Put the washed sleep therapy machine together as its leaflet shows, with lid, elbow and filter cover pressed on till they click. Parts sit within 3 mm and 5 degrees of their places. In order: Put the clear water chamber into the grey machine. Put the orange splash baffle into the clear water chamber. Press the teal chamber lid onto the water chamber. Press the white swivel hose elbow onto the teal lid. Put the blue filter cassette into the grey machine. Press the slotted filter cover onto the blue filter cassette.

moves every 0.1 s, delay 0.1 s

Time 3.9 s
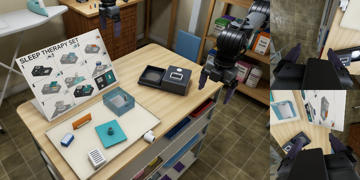C541 R472618493500600500432500573094e537578553 L573633397500600500432500573094e631585467

hold
B500499501
B500496505
B500492510
B500489515
B499485520
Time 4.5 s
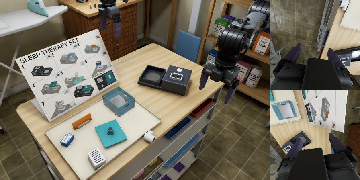C541 R472618492500600500431500572094e536578553 L575633398500600500431500572094e631585469

B499481525
B500478529
B500474534
B500471538
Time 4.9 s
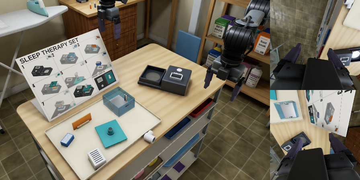C541 R471618487500600500426500567094e531578552 L581633401500600500426500567094e631585476

B500468543
B500464547
B500461551
B500459554
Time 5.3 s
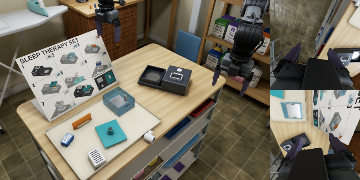C541 R471618478500600500418500557094e521578550 L591633407500600500418500557094e631585488

B501456558
B501453562
B501450565
B501448568
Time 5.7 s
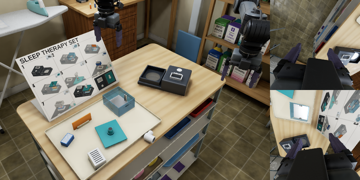C541 R472618466500600500409500541094e509578546 L603633418500600500409500541094e628585505

B501446571
B502445573
B502443575
B502441578
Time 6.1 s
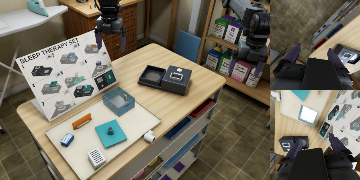C541 R477618452500600500402500520094e495578538 L615633434500600500402500520094e621585524

B502440580
B502439581
B502438582
B502437583
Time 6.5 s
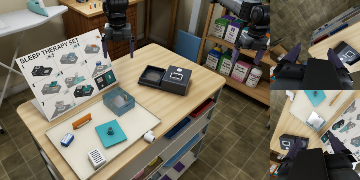C541 R486618437500600500400500495094e482578525 L624633454500600500400500495094e607585542

B502436583
B503436583
B503437584
B502437584
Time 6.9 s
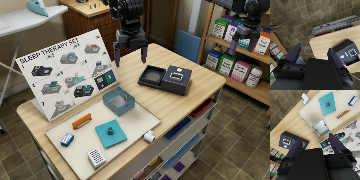C541 R498618425500600500405500469094e472578509 L628633477500600500405500469094e588585558

B502437583
B502438582
B502439581
B502439580
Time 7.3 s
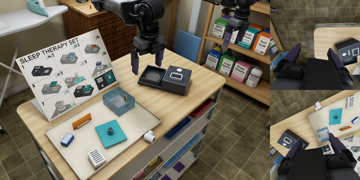C541 R514618416500600500416500446094e467578491 L626633500500600500416500446094e567585568

B502440578
B502442576
B502444574
B502446572
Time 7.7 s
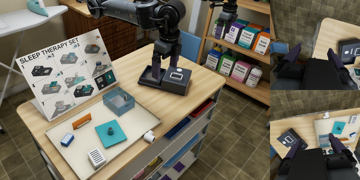C541 R530618412500600500432500427094e466578473 L618633520500600500432500427094e544585572

B501448569
B501451565
B501453562
B501455559
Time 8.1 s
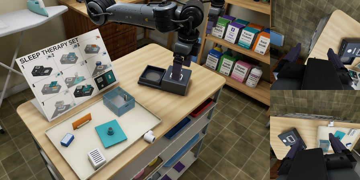C541 R545618412500600500449500414094e470578457 L608633537500600500449500414094e524585571

B500458556
B500461552
B500464548
B500467544
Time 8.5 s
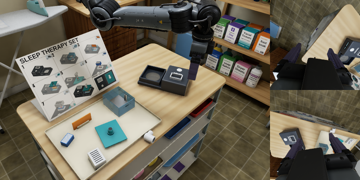C541 R557618414500600500465500406094e475578446 L597633548500600500465500406094e508585567

B500470539
B500474534
B500477530
B499480526
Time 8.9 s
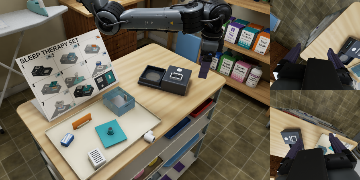C541 R565618417500600500477500403094e480578438 L588633554500600500477500403094e498585563

B499484521
B500488516
B500492511
B500495506
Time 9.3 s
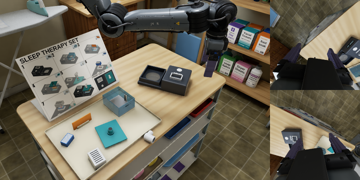C541 R569618419500600500484500401094e482578434 L582633558500600500484500401094e492585560

hold
hold
hold
hold
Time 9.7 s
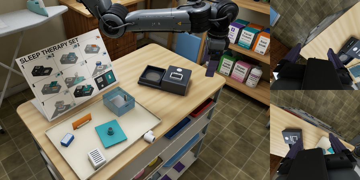C541 R570618419500600500485500401094e483578433 L582633558500600500485500401094e491585559

hold
R496506500500498500460
R490514500500496500460
R482525501500492500460
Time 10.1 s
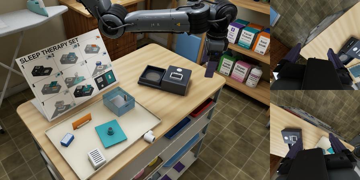C541 R569620419500600500487500401094e482579433 L582633558500600500485500401094e491585559

R476533501500489500500
R471538501500488500460
R469539501500487500460
R467537502500486500463
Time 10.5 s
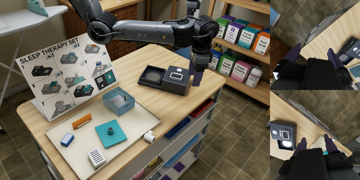C541 R558635420500600500504500400055e472585434 L582633558500600500485500401094e491585559

R464535503500486500500
R462532503500486500500
R460530503500486500500
R458526503500486500500
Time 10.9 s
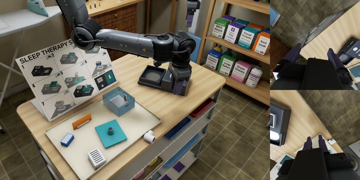C541 R541650421500600500525500403026e456591434 L582633558500600500485500401094e491585559

R456523504500486500500
R455520504500486500500
R453518504501487500500
R452514505501487500500
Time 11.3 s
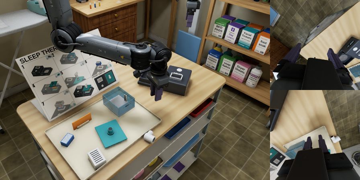C541 R521660422500600500546500411026e438595435 L582633558500600500485500401094e491585559

R452511506500487500500
R453509505500487500500
R456507505500488501500
R467505503500492501500
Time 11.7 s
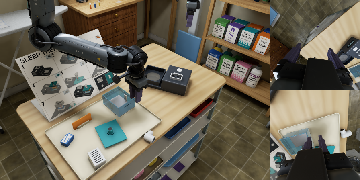C541 R500665425500600500563500422026e418594435 L582633558500600500485500401094e491585559

R480503502500495500500
R491501501
hold
hold
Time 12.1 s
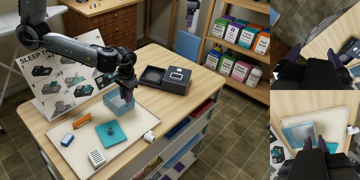C541 R492666425500600500568500427026e409591433 L582633558500600500485500401094e491585559

hold
hold
R500505501
R500511500
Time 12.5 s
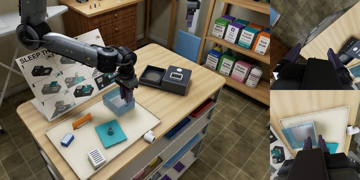C541 R492666426500600500568500427026e409591433 L582633558500600500485500401094e491585559

R500516499
R501518500
R501516500
R500512499
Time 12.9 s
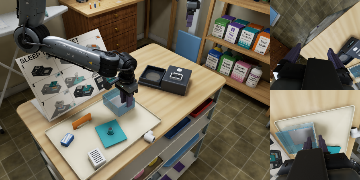C541 R492673426500600500568500427026e410591426 L582633558500600500485500401094e491585559

R499506500
R499502500
hold
R500500500500500500474
hold
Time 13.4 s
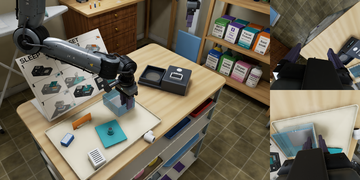C541 R492676425500600500568500427026e410591424 L582633558500600500485500401094e491585559

hold
hold
hold
hold
hold
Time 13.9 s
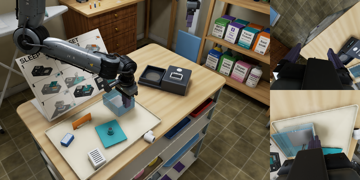C541 R492676425500600500568500427002e410591424 L582633558500600500485500401094e491585559

hold
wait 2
R500492500
R501482501
R504470506500503500500
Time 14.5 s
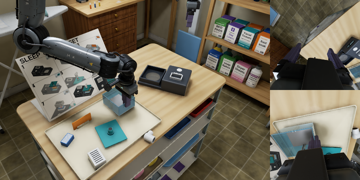C541 R492673425500600500568500427002e410591425 L582633558500600500485500401094e491585559

R508462513500508500500
R515469525500516501500
R522482537500523501500
R527490543500527500500
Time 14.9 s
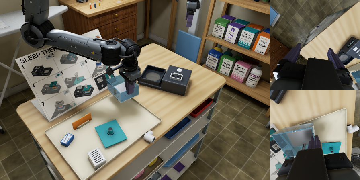C541 R497660434500600500553500415002e411592438 L582633558500600500485500401094e491585559

R527495544501528500500
R527498545501527500500
R527498546501527500500
R526497545501528500500
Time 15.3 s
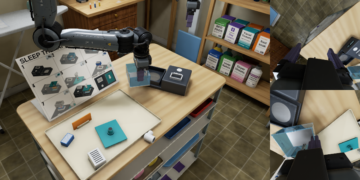C541 R509658454500600500513500401002e420594437 L582633558500600500485500401094e491585559

R527497545501528500500
R526500543500526500500
R523504538500524500500
R514510524501515499500
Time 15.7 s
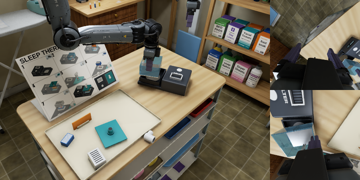C541 R521658473499600499471499404002e436595439 L582633558500600500485500401094e491585559

R506513510501506499500
R501509502
hold
R500500500
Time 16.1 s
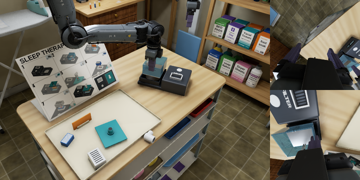C541 R523662478500600500462500408002e441594442 L582633558500600500485500401094e491585559

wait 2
R499501499501500498500
R498502498501500497500
R496503497501500496500
R497502498502500496500
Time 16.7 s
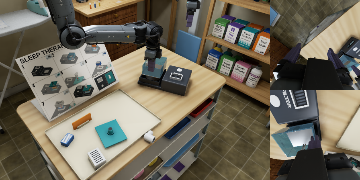C541 R523663477502600501462501408002e440595441 L582633558500600500485500401094e491585559

R497503498502500496500
R499503499
R499504499
R499504500
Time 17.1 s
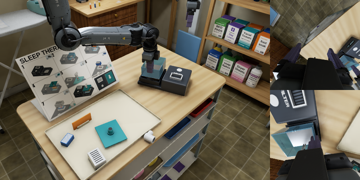C541 R521664477508600503462505408002e436595438 L582633558500600500485500401094e491585559

R497502499
R497501498500500501500
R500502499499500504500
R501503501498500506500
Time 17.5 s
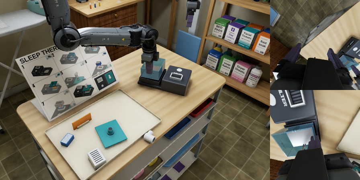C541 R521666476507600503462505408002e435595438 L582633558500600500485500401094e491585559

R501503502499500504500
R500505501499500502500
R501505501498500502500
R501506501
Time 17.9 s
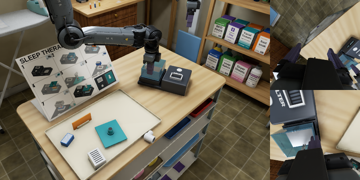C541 R521667476501600502462503408002e439595442 L582633558500600500485500401094e491585559

R500507500
R499508499
R499508500
R499508500
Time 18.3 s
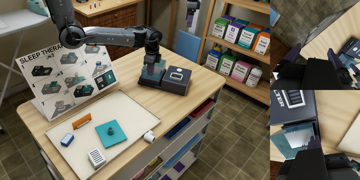C541 R522669476501600502462502408004e440594442 L582633558500600500485500401094e491585559

R499509500
R499508500
R499505501
hold
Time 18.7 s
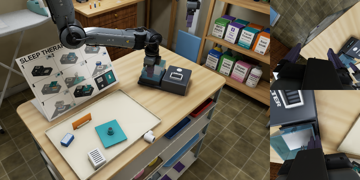C541 R522671476501600502462502408005e440594442 L582633558500600500485500401094e491585559

hold
R499498501
R499492501
R499488500
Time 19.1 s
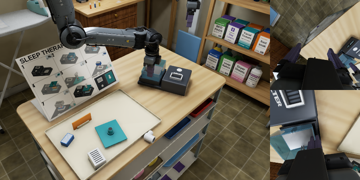C541 R522670477501600502461502408005e440594442 L582633558500600500485500401094e491585559

R499487500
R502488501
R507489504
hold
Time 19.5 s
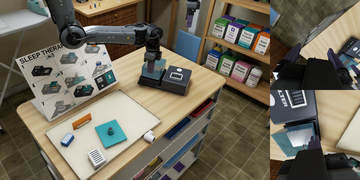C541 R523664477500600501462500408002e440594442 L582633558500600500485500401094e491585559

hold
hold
R501499500
hold
hold
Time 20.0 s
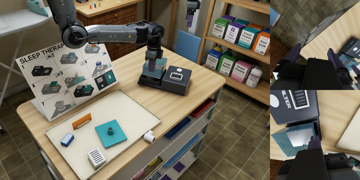C541 R524663478500600500462500408002e442594442 L582633558500600500485500401094e491585559

R499500499501500499500
R498501499501500497500
R497502498501501495500
R496502498502501495500
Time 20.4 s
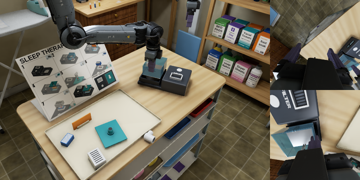C541 R523664478503600501461502408002e440594441 L582633558500600500485500401094e491585559

R496502498502500496500
R498503499
R500504500
R499503500
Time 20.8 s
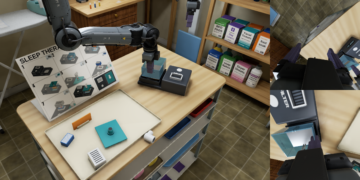C541 R522665477507600502461505408002e436595439 L582633558500600500485500401094e491585559

R496501499
R495501498
R499502499499500503500
R501503500498500506500
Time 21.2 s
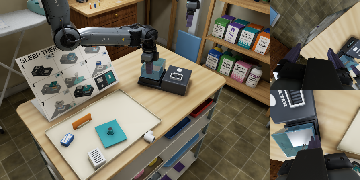C541 R521666476507600502461505408002e435595438 L582633558500600500485500401094e491585559

R501503502499500505500
R501504501499500503500
R501505500
R501506501498500501500
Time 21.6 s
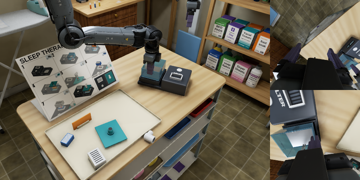C541 R522667477501600502461503408002e439595442 L582633558500600500485500401094e491585559

R500507500
R500508500
R499508499
R499508500
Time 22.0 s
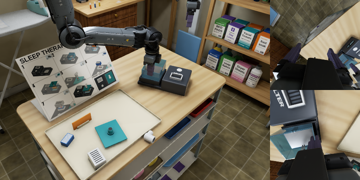C541 R522669477501600502461502408004e440594442 L582633558500600500485500401094e491585559

R499508500
R500508500
R500506500
R500504501
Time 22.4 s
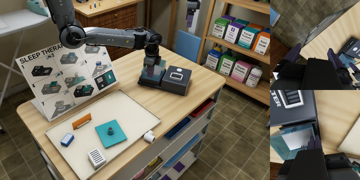C541 R522671476501600502461502408005e440594442 L582633558500600500485500401094e491585559

hold
hold
R499497501
R499492500
R500488500
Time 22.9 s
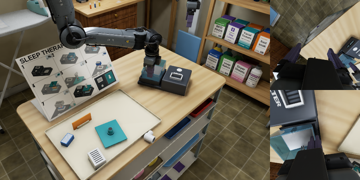C541 R522670477501600502461502408005e440594442 L582633558500600500485500401094e491585559

R500487499
R502488501
R506490503
R506493503
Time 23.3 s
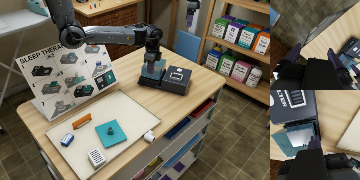C541 R522665477500600501461501408002e440594442 L582633558500600500485500401094e491585559

R502497501
hold
hold
hold
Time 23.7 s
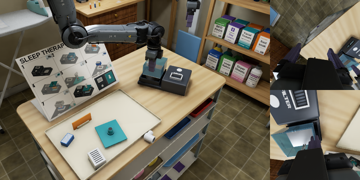C541 R524663478500600500461500408002e442594442 L582633558500600500485500401094e491585559

R499501499501500498500
R497502498501500496500
R496502497501500495500
R497501498502500495500
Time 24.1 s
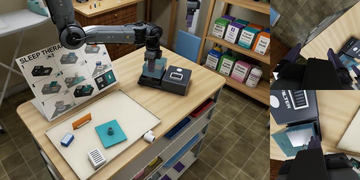C541 R523664477504600501461502408002e440595441 L582633558500600500485500401094e491585559

R498502499e494500493
R499505500e500500495
R500504499e500500498
R497502499e496500499
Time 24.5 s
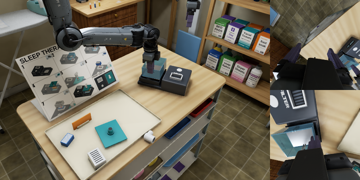C541 R522665477507600502461505408002e437595438 L582633558500600500485500401094e491585559

R495500499e495500498
R496500498e495500498
R498501499500500501500e500500502
R500502500499500504500e507500507
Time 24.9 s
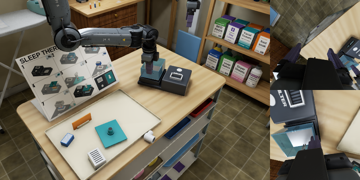C541 R521666476507600502461505408002e436595437 L582633558500600500485500401094e491585559

R501503502499500506500e511500509
R501504502499500504500
R501505502498500502500
R501505500
